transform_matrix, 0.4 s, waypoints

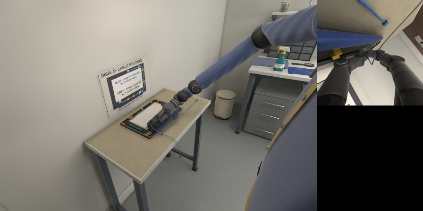R 756 -172 863, 20 89 -41, -68 43 59, 12, tips 0 -15 179, 15 -2 167, -15 40 178. Base. Camera 164 329 1468, 61 -59 -52, -72 -70 -5
matrix: -0.703 -0.683 0.197 0.756 -0.165 0.427 0.889 -0.172 -0.691 0.593 -0.413 0.863; gripper: 0.012; thumb: 0.000 -0.015 0.179; index: 0.015 -0.002 0.167; middle: -0.015 0.040 0.178
base: 0.000 0.000 0.000

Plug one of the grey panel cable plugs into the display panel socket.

matrix: -0.708 -0.679 0.194 0.755 -0.167 0.428 0.888 -0.174 -0.687 0.596 -0.416 0.863; gripper: 0.000; thumb: 0.000 -0.009 0.177; index: 0.015 -0.019 0.157
